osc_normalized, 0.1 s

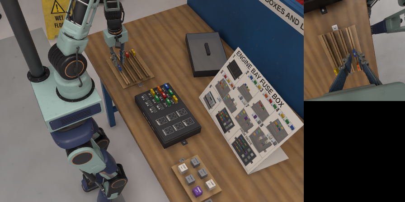R 284 195 85, 0 0 -100, -100 -1 0, 22. Base. Camera -72 -873 1156, 28 56 -78, 89 -45 -1

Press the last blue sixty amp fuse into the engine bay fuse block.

[0.000, 0.000, 0.000, 0.000, 0.000, 0.000, 0.68, 0.000, 0.000, 0.000]
